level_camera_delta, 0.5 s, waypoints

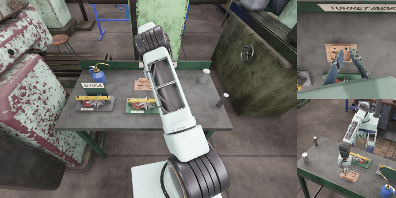R 0 602 703, -1 100 0, 96 1 27, 26. Base. Camera 677, 0 78 62, 100 0 0

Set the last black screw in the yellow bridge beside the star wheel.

R498526500500500500500 B500500500
